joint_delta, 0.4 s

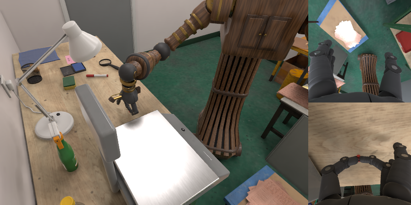R joints 25 43 76 -143 106 -59, 530 -569 29, -3 -4 -100, -66 -75 5, 2, tips 0 -12 129, 23 85 142, 0 7 131, -23 85 142. L joints 53 0 62 0 -115 90, 699 237 113, 0 0 -100, 0 -100 0, 126, tips 0 76 145, 23 -74 147, 0 -74 147, -23 -74 147. Torso joints 762. Camera 1175 -306 708, -73 -16 -67, -23 97 1

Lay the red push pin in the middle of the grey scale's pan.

R506503501504506493498t500503499i500497501m500496497r500497501
